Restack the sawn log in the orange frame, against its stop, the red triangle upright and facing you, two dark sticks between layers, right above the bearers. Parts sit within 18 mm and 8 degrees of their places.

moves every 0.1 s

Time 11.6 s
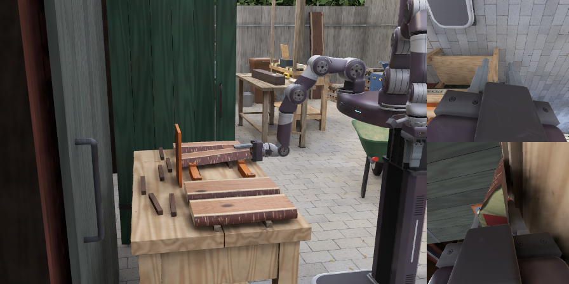C515 R525640732401501483501600500038e597573743 L664607582500600500498500400036e668485609

R501496501500500500461
hold
hold
hold
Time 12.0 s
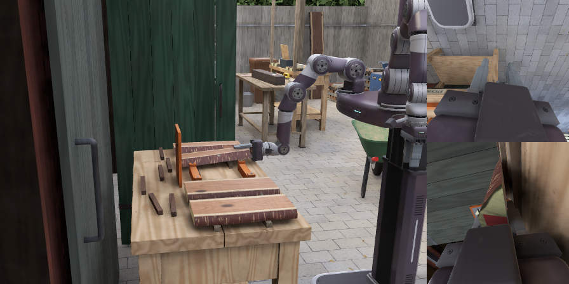C515 R525640732402504483504600501036e597571743 L664607582500600500498500400036e668485609

hold
R501485501
R501472501
R501459501499500503500
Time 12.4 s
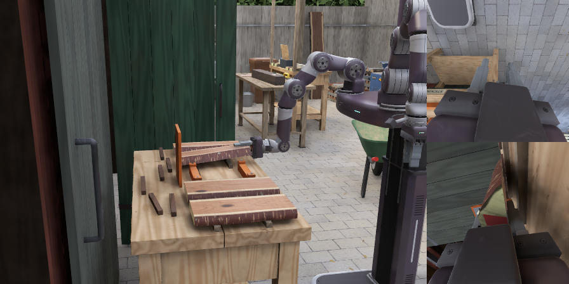C515 R525638732402505483505600501035e596565743 L663607582501600500498500400036e668485609

R503449501500500500500
R506440502501501495500
R511435503502502491500
R516435504502502486500
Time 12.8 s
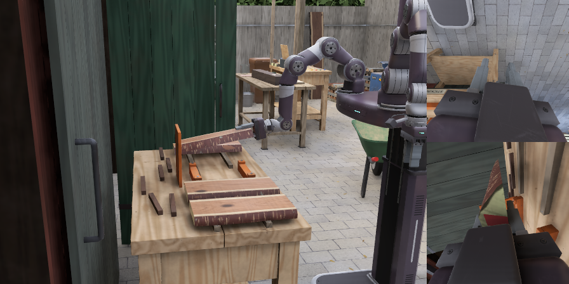C515 R528615733403520485520598503034e597535743 L663607582501600500498500400036e668485609

R520435505502503484500
R523434505503503481500
R525433506503502478500
R527435506503501475500
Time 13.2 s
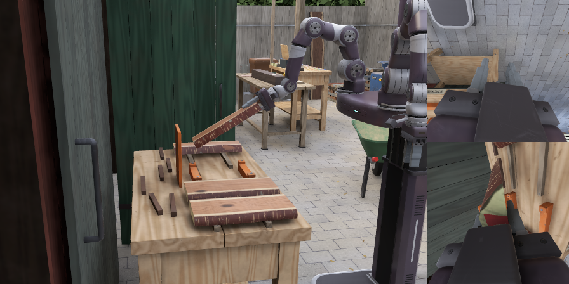C515 R538589734417555490554584507034e615494744 L664607582500600500498500400036e668485609

R527439506503501475500
R523451505503501479500
R517462504502500484500e519472503 Le500500501
R514469503502500486500
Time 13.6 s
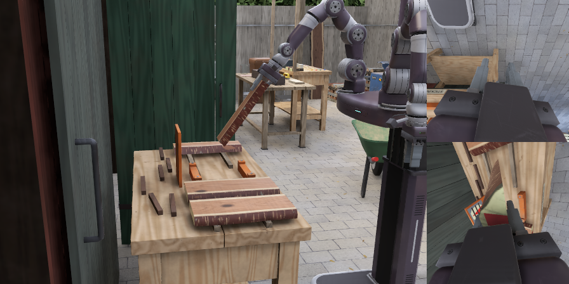C515 R549569736444583494582556509034e633475746 L664607582500600500498500400036e668485609

R514471503503498484500
R515473502504494482500
R511476502508481486500
R507483503512467490500
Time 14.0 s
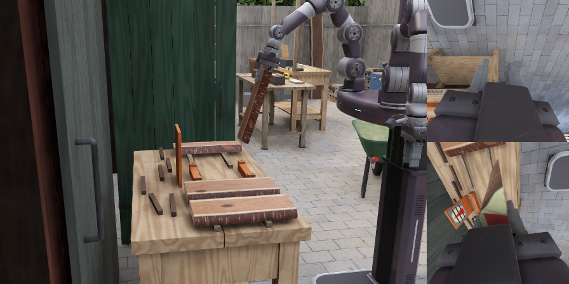C515 R554559737472596496593528524034e632472746 L664607582500600500498500400036e668485609

R504490501513454494500
R502493501512447497500
R502495501511444500500
R502496502511444501500
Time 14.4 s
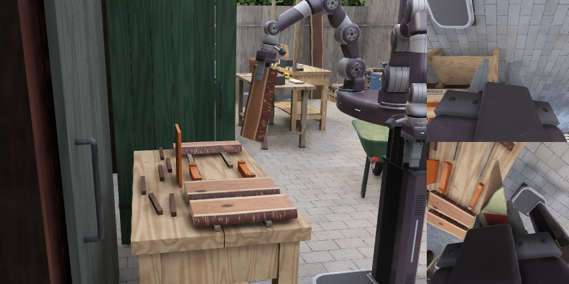C515 R555557737482598497562514578034e629473746 L663607582500600500498500400036e668485609

R502496501511444502500
R502496501510443502500
R502497501510444502500
R501497502511444502500
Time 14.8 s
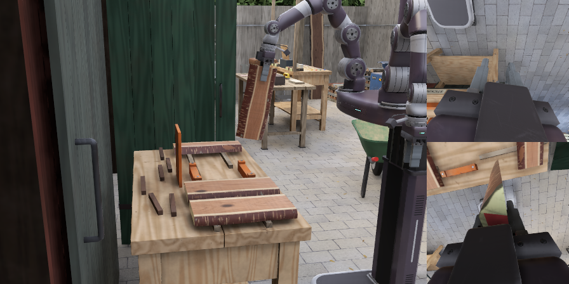C515 R555557737482598497475498597034e630473746 L664607582500600500498500400036e668485609

R501497501511443502500
R501497500510443502500
R501497501511444504500
R501498501511444506500
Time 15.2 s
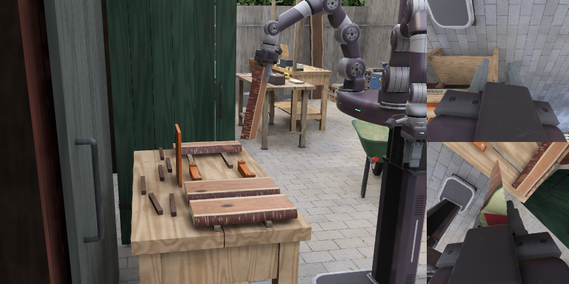C515 R555557737481598498413484546034e630473746 L664607582500600500498500400036e668485609

R500501501510452510500
R499505501508464514500
R498511501505479519500
R497518500501491522500
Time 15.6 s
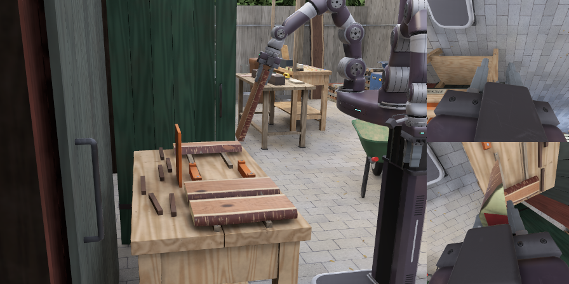C515 R553561737462592495408462492034e635472746 L664607582500600500498500400036e668485609

R495528500498498525500
R492537499497500527500
R491547494496501528500
R490554487495500530500
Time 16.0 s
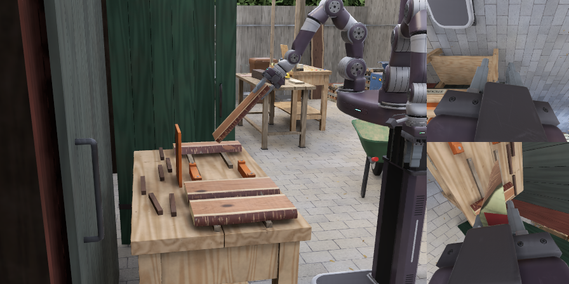C515 R549577736428569492431428492034e629479745 L664607582500600500498500400036e668485609

R492557478496500531500
R494557470496500529500e436588462
R497555463496500527500e447599452 Le500500501
R499553458496499526500
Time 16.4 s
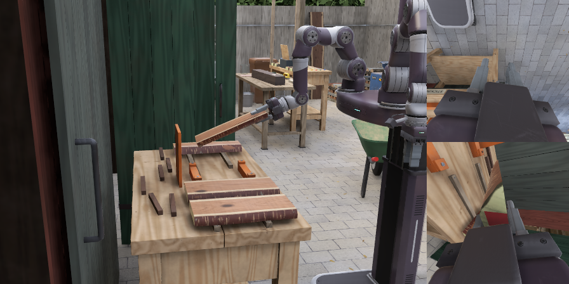C515 R545598726408538490462408496034e603513731 L663607582500600500498500400036e668485609

R500549453497498524500
R502546449497497523500
R503540446496497520500
R504533445496496517500
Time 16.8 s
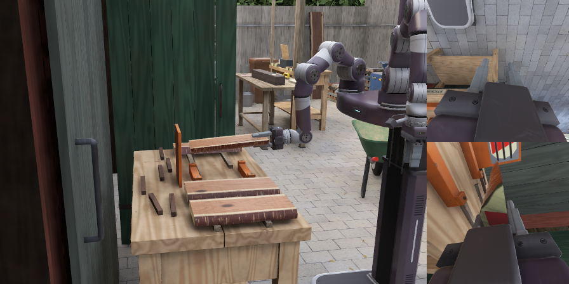C515 R544622704401505489496400499034e604551712 L664607582500600500498500400036e668485610

R503520449497496512500
R503511457498496507500
R502502469499497505500
R502498479
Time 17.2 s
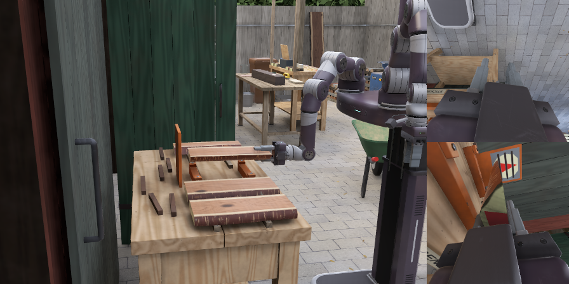C515 R544629687401497486503400500034e611563703 L664607582500600500498500400036e668485610

R501496490
hold
hold
R501496501498500505500
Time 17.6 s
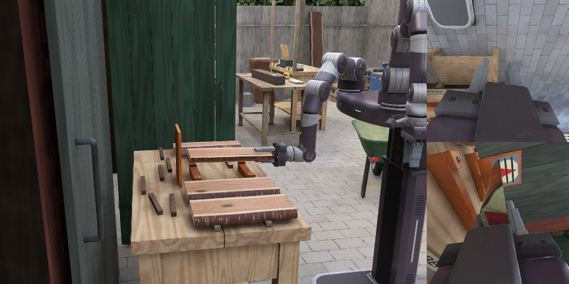C515 R544629683401496484504400500034e612564701 L664607582500600500498500400036e668485610

R501496501498500506500
hold
hold
R501495501499500505500
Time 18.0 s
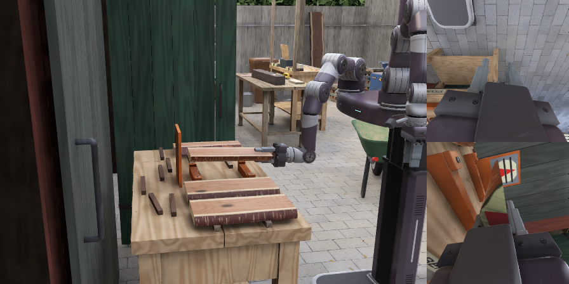C515 R544629683401495484505400501034e612565702 L664607582500600500498500400036e668485610

hold
R501499500
R501507500500499502500
R501514500500498501500
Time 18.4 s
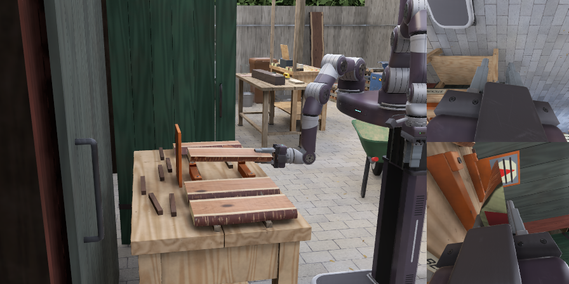C515 R544631683402494484506400501034e612567702 L664607582500600500498500400036e668485610

R501519501500498500500
R501519501500499501500
R501516501500500501500
R502510501
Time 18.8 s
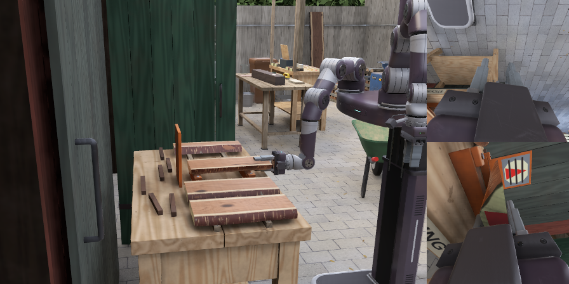C515 R544640683402499482501400500034e612573703 L664607582500600500498500400036e668485610

R502503501499500503500
R502500501500500499512
R501498501
hold
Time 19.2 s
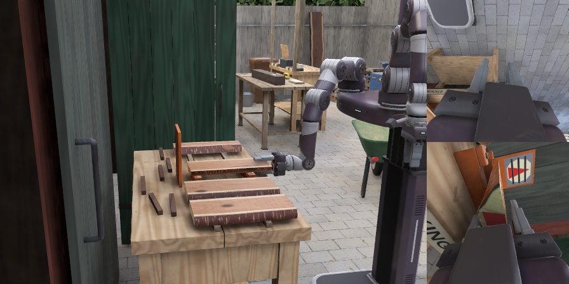C515 R544641682402501482499400500046e613573703 L664607582500600500498500400036e668485609

R501499502
hold
hold
hold
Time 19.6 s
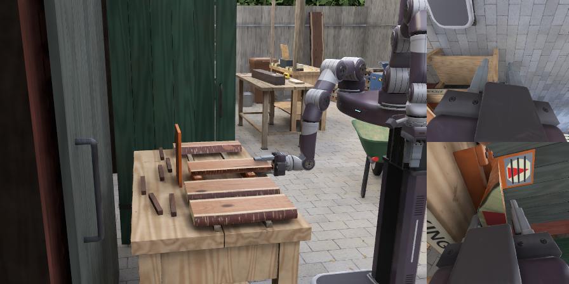C515 R544641683402500482500400500046e613574703 L664607582500600500498500400036e668485609

hold
hold
R515499504
R529498506
R535498508
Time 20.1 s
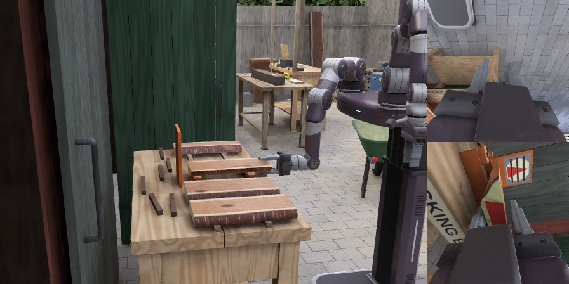C515 R550641684402500482500400500046e615573702 L664607582500600500498500400036e668485610

R534498507500501501500
R524499506
R514497504
R506488503
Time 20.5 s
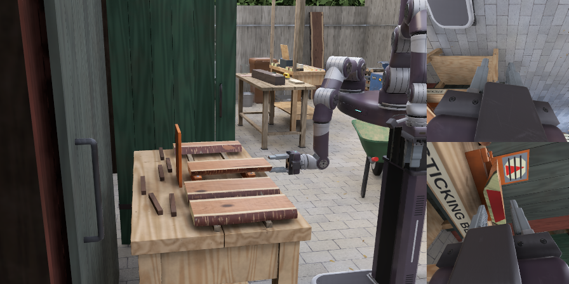C515 R560640685402500483500400500046e620572699 L664607582500600500498500400036e668485610

R502479502
R495483500
R488493499
R481498498
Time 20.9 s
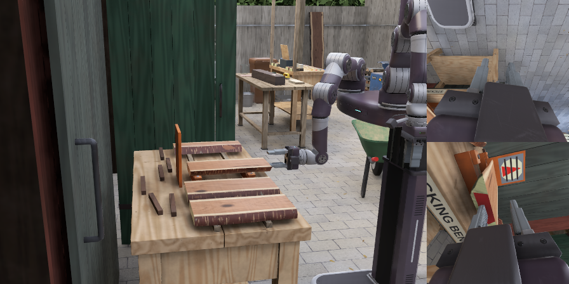C515 R558635685402500483500400500046e618566698 L664607582500600500498500400036e668485610

R477499497
R478499497
R484499499
R492499499
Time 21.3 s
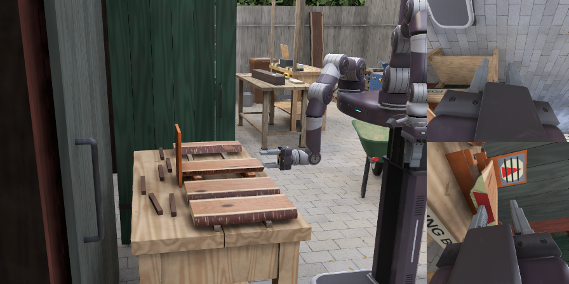C515 R550634684401500483500400500046e614567701 L664607582500600500498500400036e668485610

hold
hold
hold
R512499503
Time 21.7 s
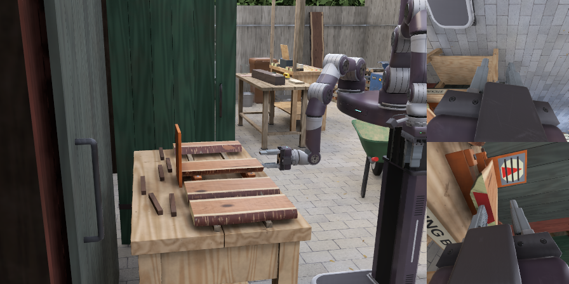C515 R550634684401500483500400500046e614567701 L664607582500600500498500400036e668485610

R524499506
R530500507
R528499507
R518499505
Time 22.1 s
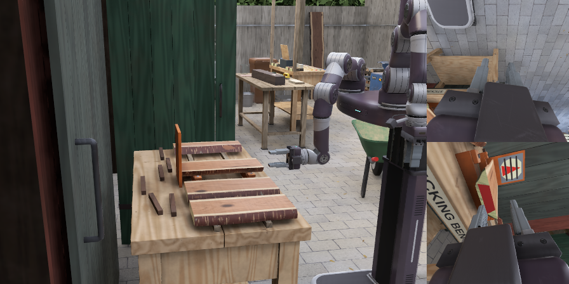C515 R560634686401500483500400500046e619566698 L664607582500600500498500400036e668485609

R507499502
hold
hold
R500499501
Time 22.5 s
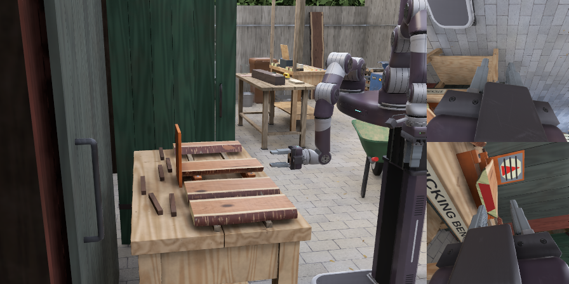C515 R562634686401500483500400500046e621566697 L664607582500600500498500400036e668485610

B500502496
B501505490
B502508483
B503511475
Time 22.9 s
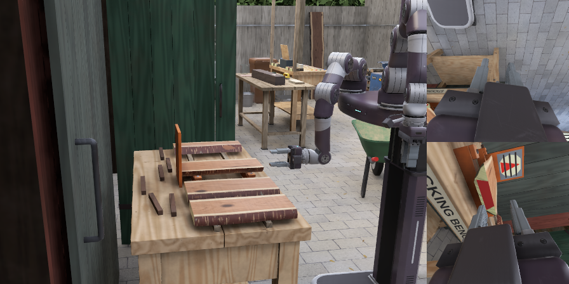C515 R561634688401500486500400500046e620566697 L660607580500600500494500400036e666485608

B503515467
B504518460
B505521455
B506523449
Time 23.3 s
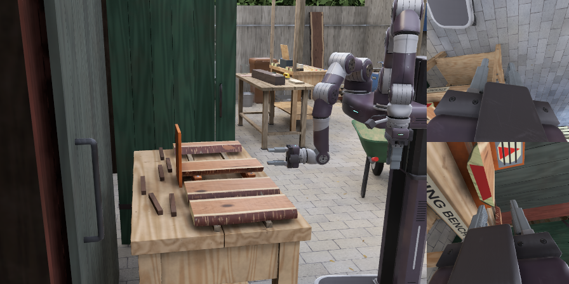C515 R559634695400500498500400500046e619566697 L644607576500600500483500402036e654485603

B507526442
B508529436
B508532431
B509533427
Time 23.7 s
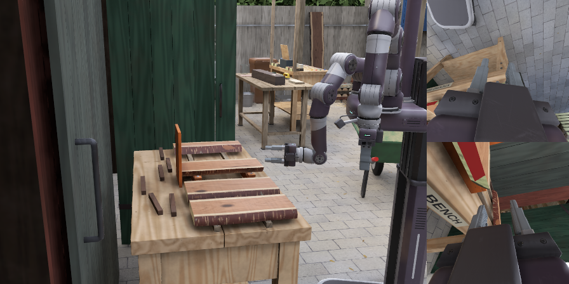C515 R558634706401500517500400500046e617566696 L619607573500600500464500407036e635485598

B510534424
B510536419
B510538416
B511538416
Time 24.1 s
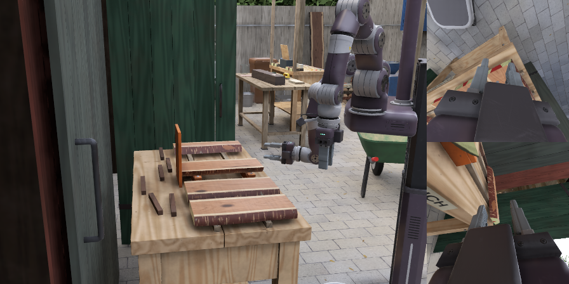C515 R559634718407500537500400500046e615566697 L591607576500600500446500416036e609485597

B512539414
B511539412
B511539413
B511539413
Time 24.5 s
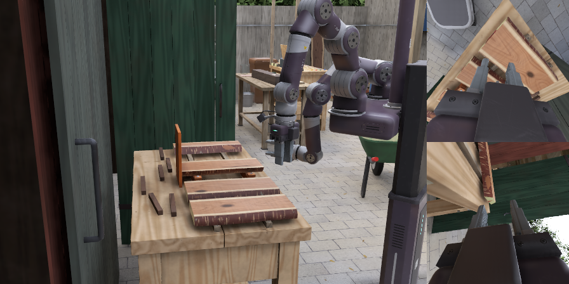C515 R563634732419500559500400500046e612566698 L559607587500600500426500432036e582485603

B511539414
B511538415
B511537418
B510536421
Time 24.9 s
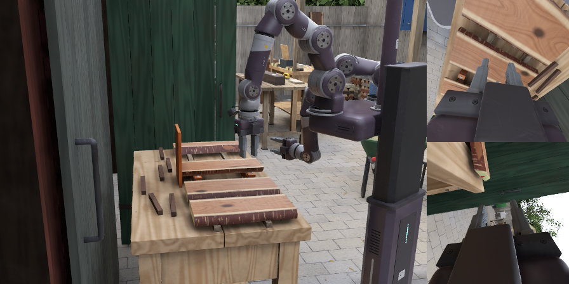C515 R572634746439500579500400500046e610566700 L528607607500600500411500455036e557485615

B509533426
B509532429
B508530434
B507528438
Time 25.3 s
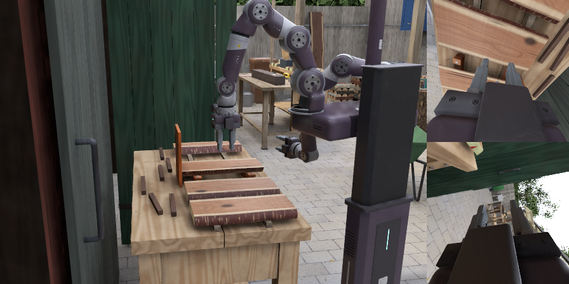C515 R581634754456500590500400500046e608566701 L510607627500600499403500474036e539485629

B506525444
B506523450
B505519458
B504516464
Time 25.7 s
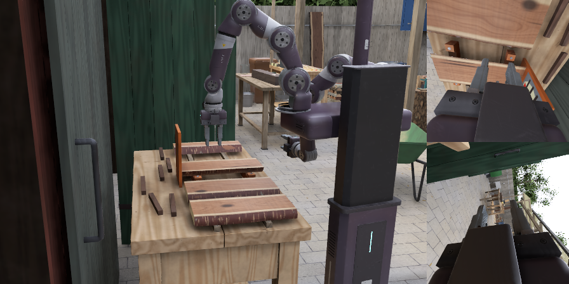C515 R587634759469500595500400500046e607566703 L499607643500600500401500488036e528485642

B503513471
B502510478
B501507485
B501504492
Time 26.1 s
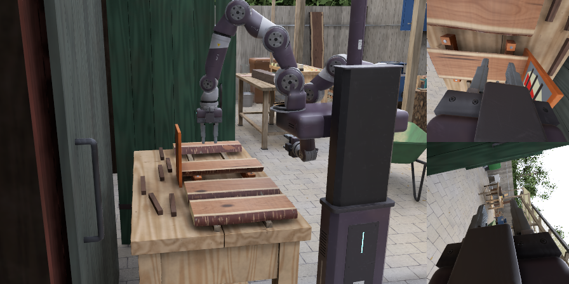C515 R591634761474500597500400500046e607566703 L496607650500600500400500494036e524485648

hold
hold
hold
hold
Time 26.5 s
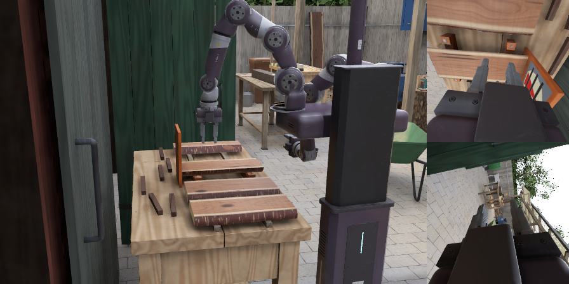C515 R591634761475500597500400500046e607566703 L496607651500600500400500494036e524485648

hold
L491503490
L480507480
L465512472500499501500
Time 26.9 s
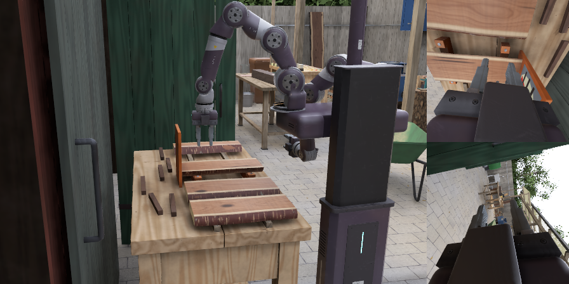C515 R591634761474500597500400500046e607566703 L490609645500600500400500493036e521487646

L454516470500498502500
L446520473499497504500
L442522479499497506500
L440524487499496507500
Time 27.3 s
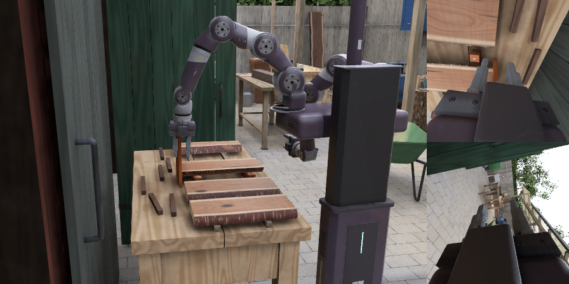C515 R591634761474500597500400500046e607566703 L467618635495600499401495489036e509499640

L439526494499495507500
L440529503499496506500
L443531510499497506500
L449534516500497505500
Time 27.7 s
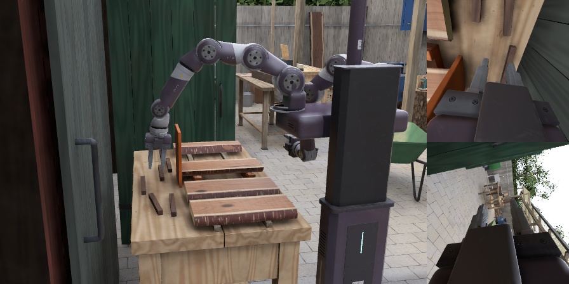C515 R591634761474500597500400500046e607566703 L445629636490599498402489484036e497518641

L458535518500498504500
L471532514
L484526509
L493516505
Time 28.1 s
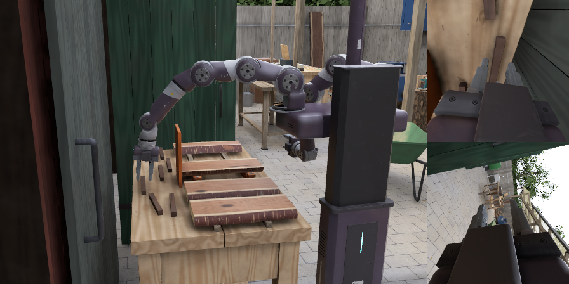C515 R591634761474500597500400500046e607566704 L432644642487599497402487482036e492539644

hold
hold
hold
hold
hold
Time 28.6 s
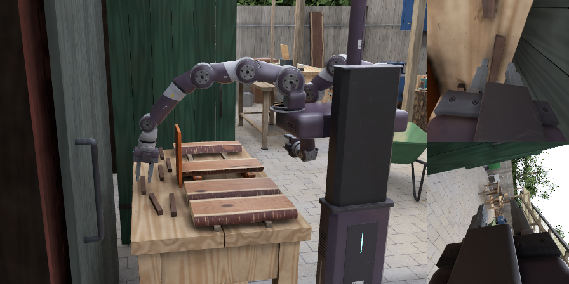C515 R591634761474500597500400500046e607566703 L432644643486599497403486482036e492540645

L502506498
L502514497
L501518497
L499517498
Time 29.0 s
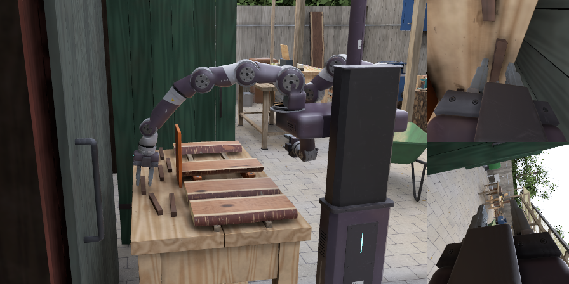C515 R591634761474500597500400500046e607566703 L432649642487599497403486483036e492545644

L500512499
L501507499500500500464
hold
L501499500
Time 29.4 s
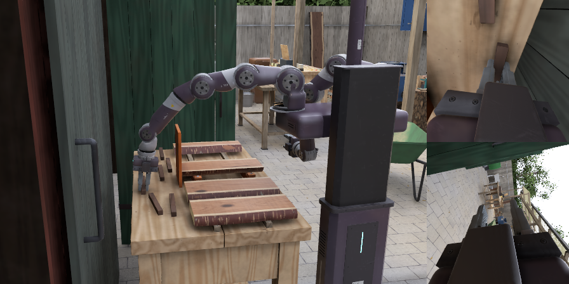C515 R591634761474500597500400500046e607566704 L431653642487599497402487482017e492550644

hold
hold
L501498499
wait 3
L502497500
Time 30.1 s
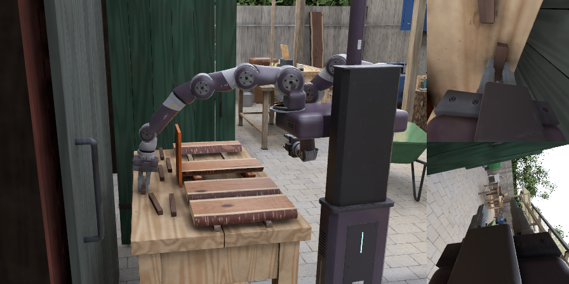C515 R591634761474500597500400500046e607566703 L431653642487599497402486483017e492550644

hold
hold
hold
L502484499
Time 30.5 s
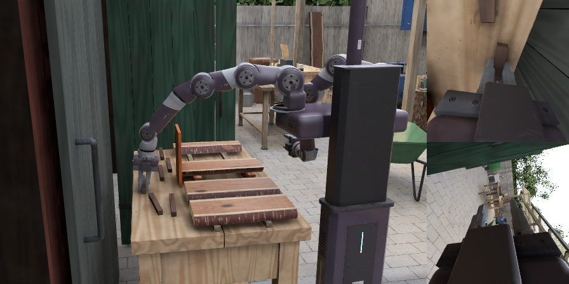C515 R591634761474500597500400500046e607566703 L431653642487599497402486483017e492550644

L503466499
L505447499
L508437500
L513430502
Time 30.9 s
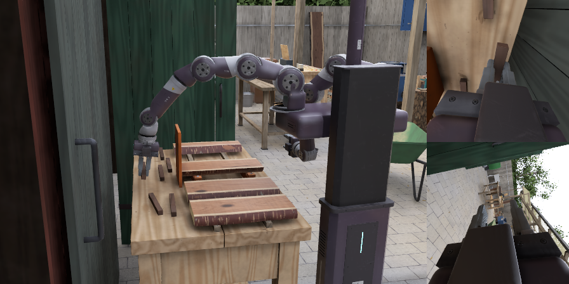C515 R591634761475500597500400500046e607566703 L432638642486599497403485483017e493531644

L518431504500500498500
L524434508
L528435511501500497500
L536439515501501496500
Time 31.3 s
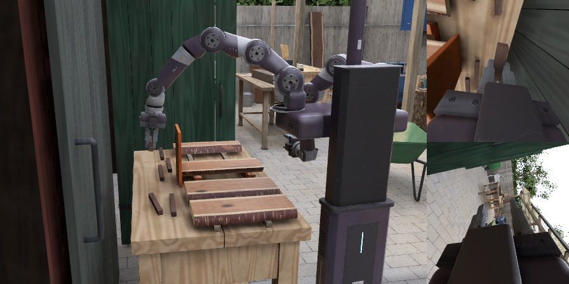C515 R591634761475500597500400500046e607566703 L441607645487599498402487482017e503506646

L544445519501501495500
L552456523501500495500
L557467526501500495500
L559484526501500495500
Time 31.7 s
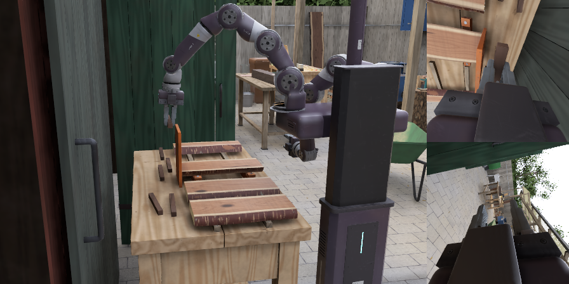C515 R591634761475500597500400500046e607566703 L460589654492600499402492483017e519487650

L558500525501500495500
L551519521501501496500
L545535517500501496500
L534550509500500496500
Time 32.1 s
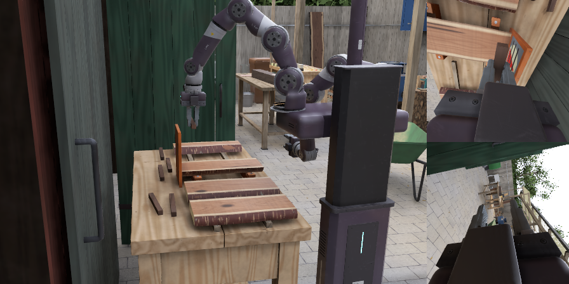C515 R591634761475500597500400500046e607566703 L479593662496600499401496484017e526483654

L522559503
L511562497501500499500
Re499500500 L502559493e463541503
L498548492
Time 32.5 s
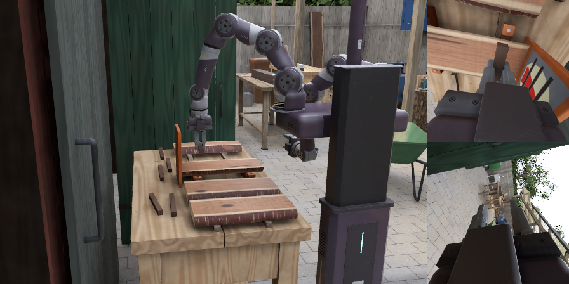C515 R591634761474500597500400500046e607566703 L486621663501600499401501484017e513498658

L497535493
L499519496
L500505498
hold
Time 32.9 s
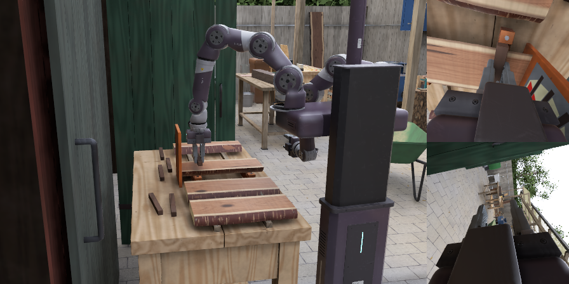C515 R591634761474500597500400500046e607566704 L485631662500600500401500484017e507506658

hold
hold
hold
hold
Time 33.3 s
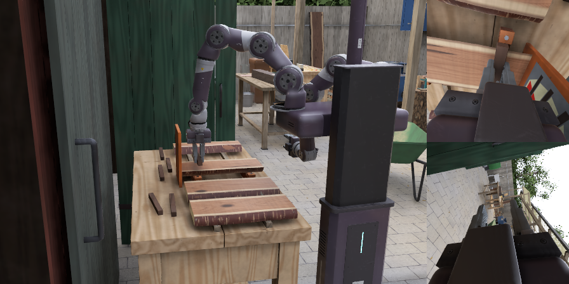C515 R591634761474500597500400500046e607566704 L485631662500600500401500484017e507506658

L501499499
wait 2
L496508501501499500500
L492516502
L493517501501499500500
